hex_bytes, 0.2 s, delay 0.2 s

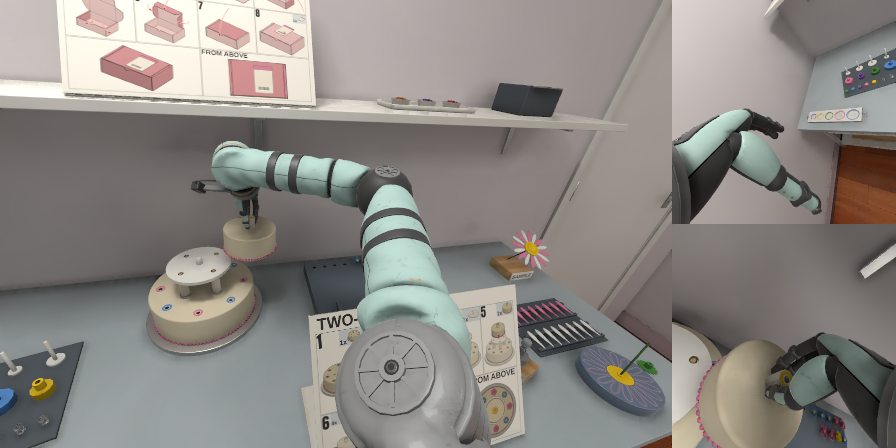R -189 352 621, 0 100 0, 2 0 100, 13, tips 13 25 104, 20 50 105, 4 52 106. L -486 110 -273, 0 100 0, 91 0 -41, 81, tips 13 10 103, 18 -89 104, 3 -90 105. Base. Head -66 27. Camera 617, 4 48 88, 100 -8 0

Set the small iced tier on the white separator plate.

A167897C580680A68AFFF8008008008008008008008008007FC7FD802800800800000800800800800800800800800800800800800800800
